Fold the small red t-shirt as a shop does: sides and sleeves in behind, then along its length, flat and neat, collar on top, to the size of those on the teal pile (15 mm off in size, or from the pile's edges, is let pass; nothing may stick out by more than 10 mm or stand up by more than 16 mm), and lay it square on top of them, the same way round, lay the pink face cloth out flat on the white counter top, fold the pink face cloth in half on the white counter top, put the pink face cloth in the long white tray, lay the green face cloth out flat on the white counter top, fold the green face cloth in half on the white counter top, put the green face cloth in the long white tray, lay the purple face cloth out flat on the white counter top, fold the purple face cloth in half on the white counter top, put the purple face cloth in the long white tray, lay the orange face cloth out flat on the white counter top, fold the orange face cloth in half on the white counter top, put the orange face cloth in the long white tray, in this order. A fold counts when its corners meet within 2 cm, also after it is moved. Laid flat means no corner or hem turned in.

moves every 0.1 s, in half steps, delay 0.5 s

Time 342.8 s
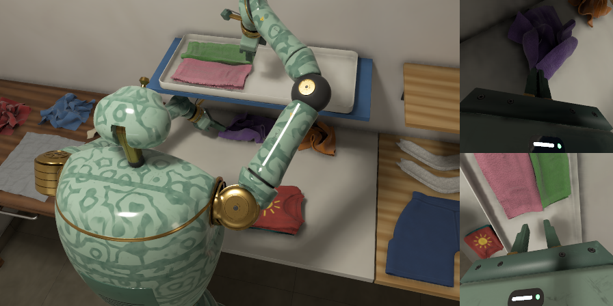C548 R509693525497592540529463588030e540661439 L483798549571569509531481407003e403743486

B446509499
B454507500
B467505500
B483502500
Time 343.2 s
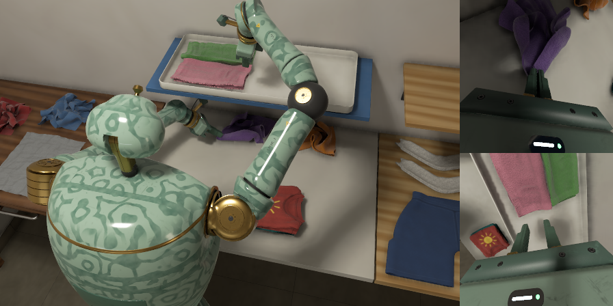C548 R504693512497592540529463588030e534661423 L478798536571569509530481407003e397743471

hold
hold
hold
hold
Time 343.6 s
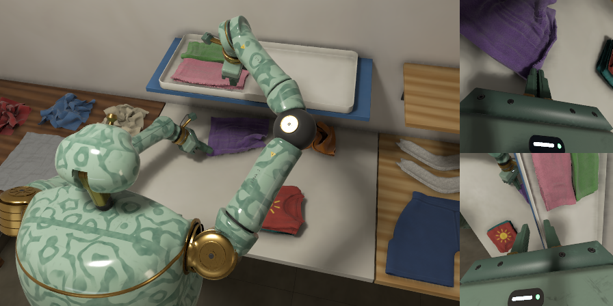C548 R495693491497592540529463588030e526661405 L470797516572569509530481406003e389743453

hold
hold
hold
hold
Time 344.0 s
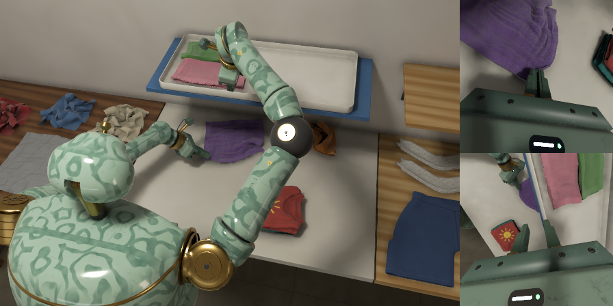C548 R495694490497592540529463588030e526662404 L469798515571569509530481407003e389743452

hold
R504502487501498504500 L489494488502502501500
R509506476499498510503 L478490477503504503500
R512510468498498514500 L470486466505506506500
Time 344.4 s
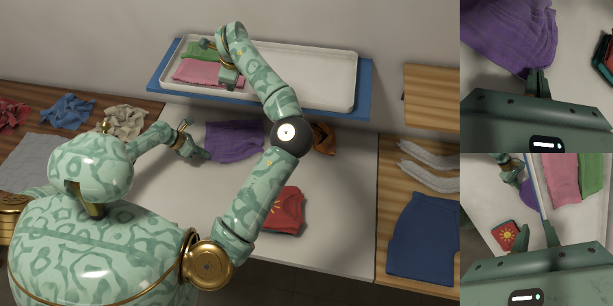C548 R494693490497592540529463588030e526661404 L469798514571569509530481407003e389743452

R510510466498496514500 L472480462505508504500
R511514464499496516500 L470476460505510504500
R511516464499496518503 L468472459505510504500
R510518461497494518500 L467466457507510506500
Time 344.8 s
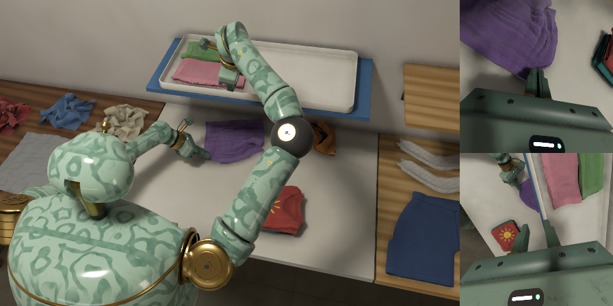C548 R495694489495592540529463588030e529663402 L468797513571570509530482406003e382746452

R510520461497494518500 L468460455507510506500
R510524461498496520500 L466454454507512506500
R507528462498496520505 L465448456507512506500
R507532462498494522500 L467440457507512506500
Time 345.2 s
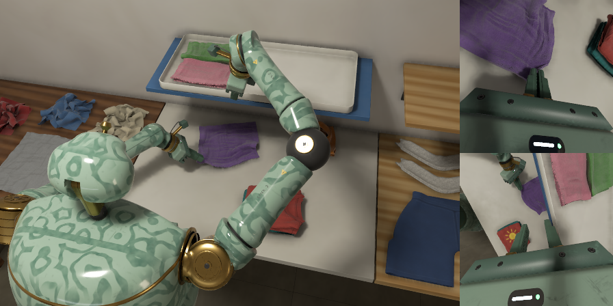C548 R497697482483591539531467589036e538668396 L462793505569572508525487404003e369751451

R505534464498494522500 L469432457507512506500
R502536465498494522500 L468426459508514509500
R500540466498494522504 L470420460508514509500
R499544468498494522500 L472414462508512507500
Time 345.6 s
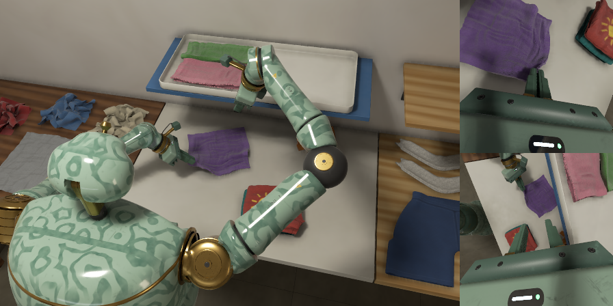C548 R499701474470588537532473591041e546675389 L455785495567574507519492402003e356750451

R498546470498494522500 L473408465507512506500
R495546474498494522500 L474404469507512506500
R493548475498494522500 L477400472507514506500
R492552479498494522500 L480396475508514507500
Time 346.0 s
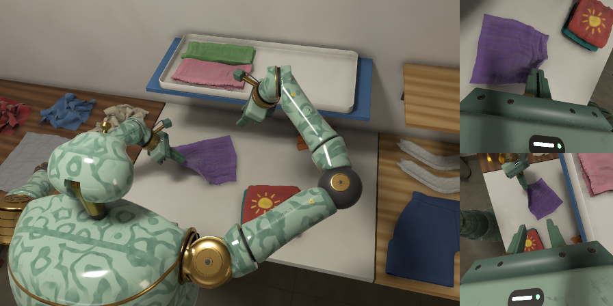C548 R500709466455582534532480593045e553684382 L448771487563577506511499401003e348743454

R491552481498494522500 L482394476507512506500
R489552482498494520500 L483396480507510506500
R488552484498494520500 L484396483507512506500
R487552488499496518500 L486398485507512506500
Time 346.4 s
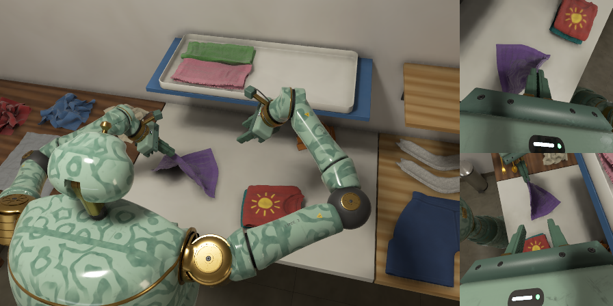C548 R499719461441575530531486594045e557693376 L442753479560580505503504400003e343732458

R488550490499496518500 L489402488507510506500
R488548490499496516500 L490408491505508504500
R488546492498496514500e501516498 L492412493505508504500
R485542493498496514500 L493418496505508504500
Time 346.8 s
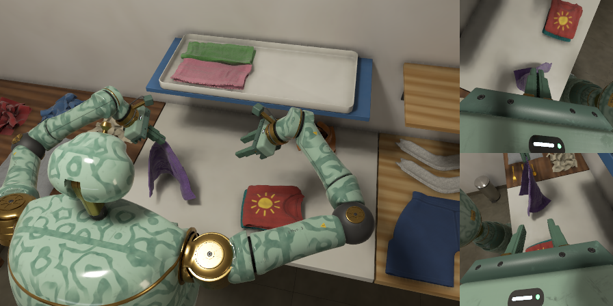C548 R497730457429565527529493595045e558701372 L438732475557582505495509401003e342716462

R487536496498496512500 L495428496505508504500
R493524496500498508500 L497456497
hold
hold
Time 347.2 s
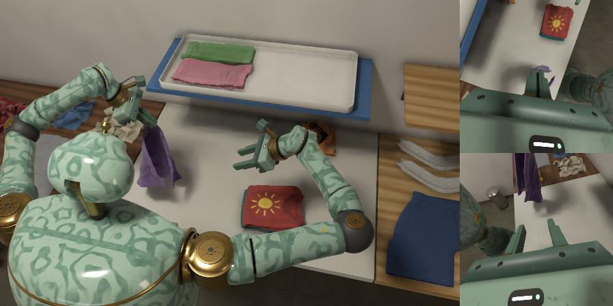C548 R495740454420555524527497596045e558706372 L435712473554584505488513402003e344701463

hold
hold
hold
hold
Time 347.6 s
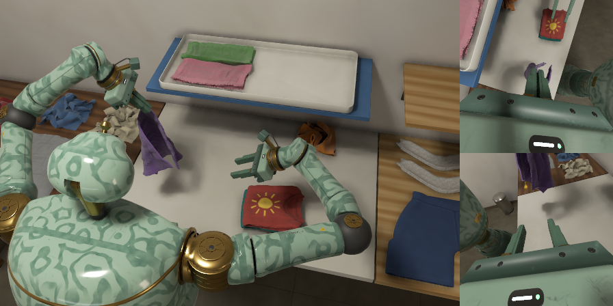C548 R493747454416550522525500597045e558708372 L435700473552585505484515402003e346693462

hold
hold
hold
hold
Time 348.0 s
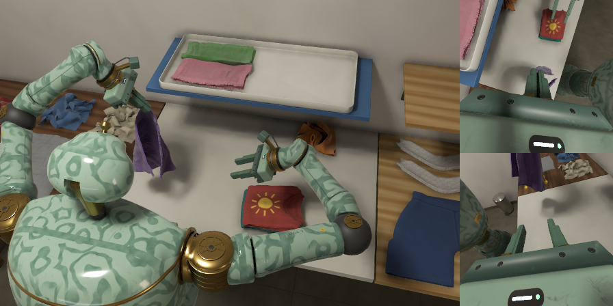C548 R493747454416550522525500597045e558708372 L435701473552585505484515402003e346693462

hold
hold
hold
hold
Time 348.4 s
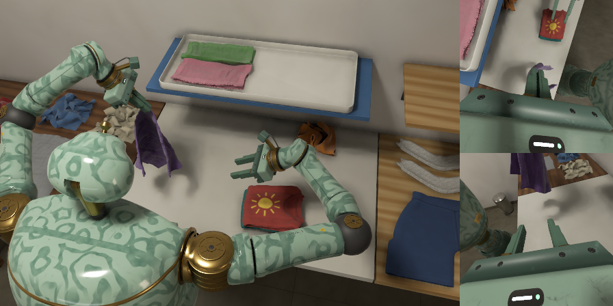C548 R493747454416550522525500597045e558708372 L435701473552585505484515402003e346693462

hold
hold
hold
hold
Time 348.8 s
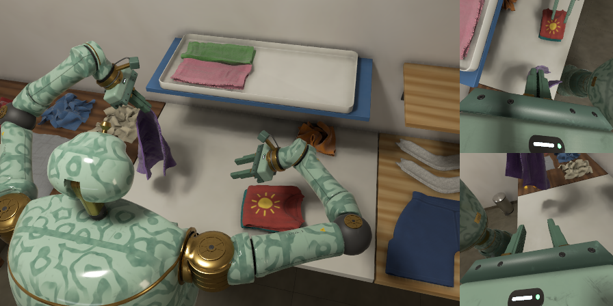C548 R493747454416550522525500597045e558708372 L435701473552585505484515402003e346693462

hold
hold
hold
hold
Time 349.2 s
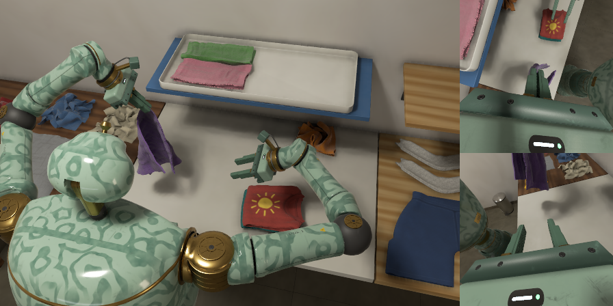C548 R493747454416550522525500597045e558708372 L435701473552585505484515402003e346693462

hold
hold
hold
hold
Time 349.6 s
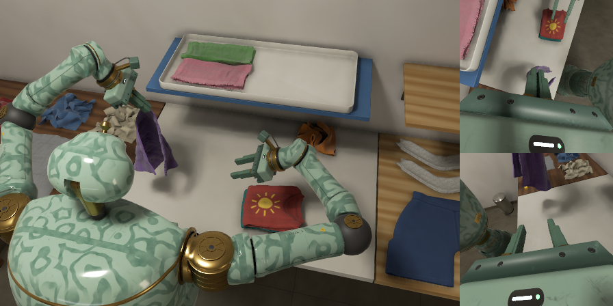C548 R493747454416550522525500597045e558708372 L435701473552585505484515402003e346693462

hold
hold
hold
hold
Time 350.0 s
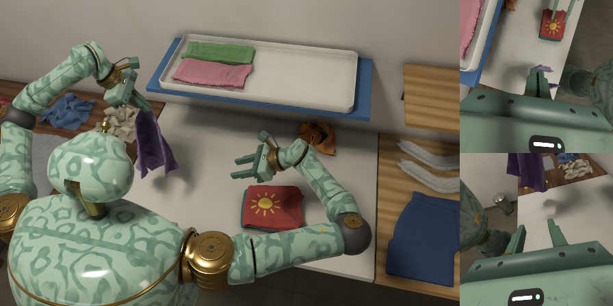C548 R493747454416550522525500597045e558708372 L435701473552585505484515402003e346693462

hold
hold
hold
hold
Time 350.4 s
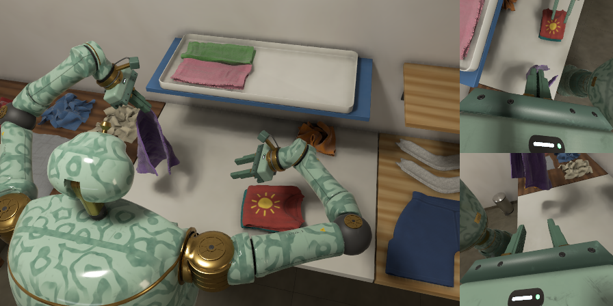C548 R493747454416550522525500597045e558708372 L435701473552585505484515402003e346693462

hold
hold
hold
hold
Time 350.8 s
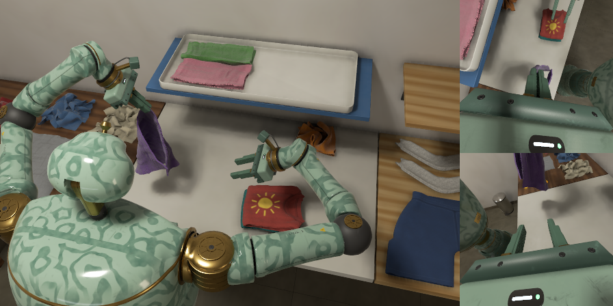C548 R493747454416550522525500597045e558708372 L435701473552585505484515402003e346693462

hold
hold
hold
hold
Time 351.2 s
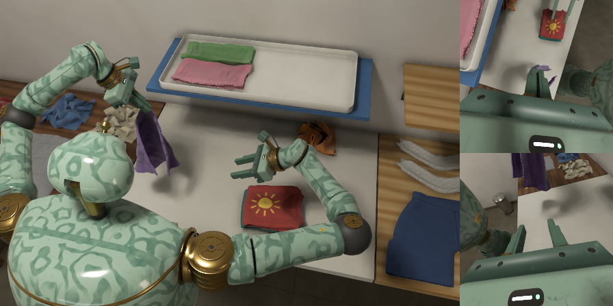C548 R493747454416550522525500597045e558708372 L435701473552585505484515402003e346693462

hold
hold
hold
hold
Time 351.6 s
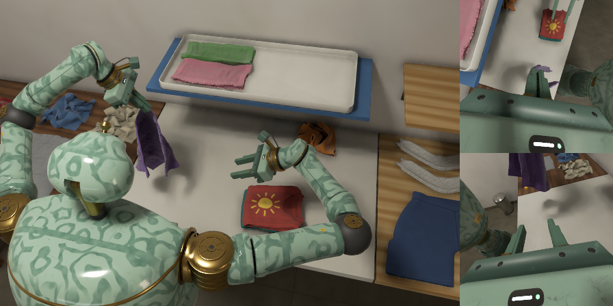C548 R493747454416550522525500597045e558708372 L435701473552585505484515402003e346693462

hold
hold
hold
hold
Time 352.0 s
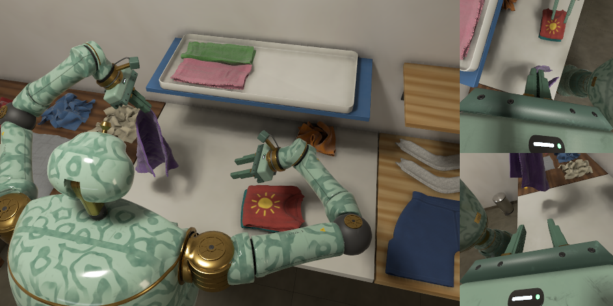C548 R493747454416550522525500597045e558708372 L435701473552585505484515402003e346693462

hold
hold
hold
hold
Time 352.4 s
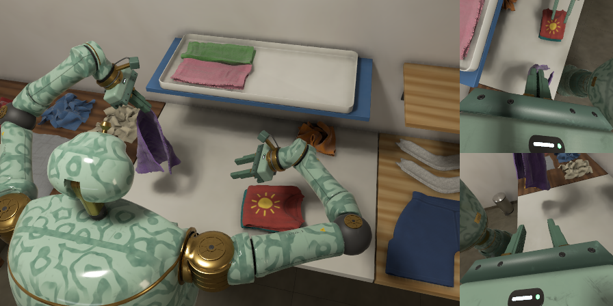C548 R493747454416550522525500597045e558708372 L435701473552585505484515402003e346693462

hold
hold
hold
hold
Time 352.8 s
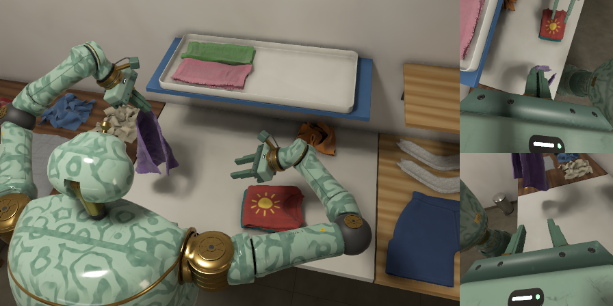C548 R493747454416550522525500597045e558708372 L435701473552585505484515402003e346693462

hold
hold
L499498498500496500500e506502502
L498498499500490500500
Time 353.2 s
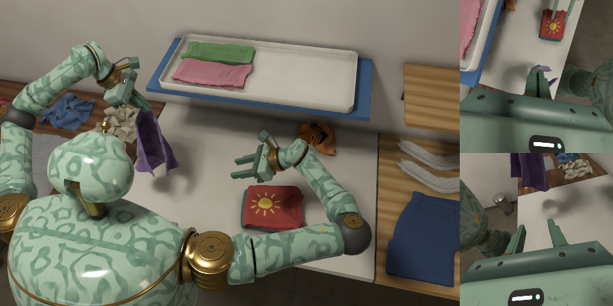C548 R493747454416550522525500597045e558708372 L435701473552585505484515402003e346693462

L500498500500484500500
L501498498500482500500
L501498498500480500500
R498500499 L499498498500478500500
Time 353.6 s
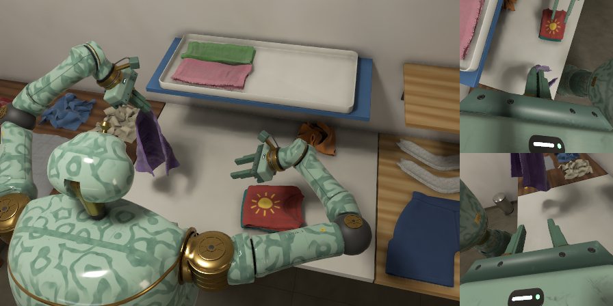C548 R493747454416550522525500597045e558708372 L435701473552585505484515402003e346694462

R491502503501500502500 L498498499500474500500
R483504507502500507497 L498500499500472500500
R476504510502500509500 L500500500500470500500
R473506513503502509500 L501498498500468500500
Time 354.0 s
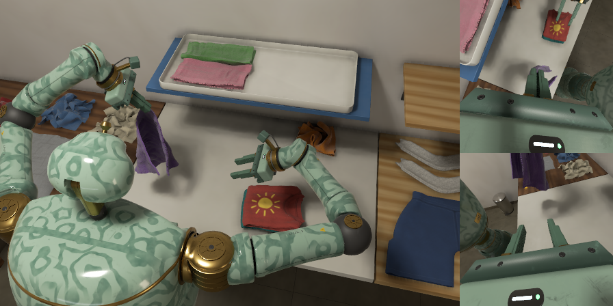C548 R493747454416550522525500597045e558708372 L435700473551585511496515401003e345692462

R471506514503502511500 L501498498501466498500
R469506514504502514500 L501498498501466498500
R466508515504500514500 L500498500500466500500
R464510514504500514496 L501498498500466500500
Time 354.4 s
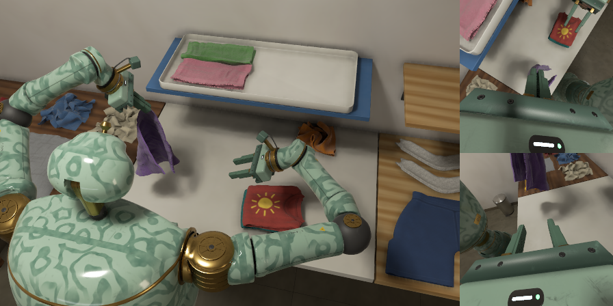C548 R491748455415547522525500597042e558710374 L434701473548585520514515402003e345688461

R464508516504502514500 L501498498500466500500
R464508516504502514500 L499498498500466500500
R462508516504502514500 L499498498500468500500
R461508518506502514500e486526525 L501498498500468500500
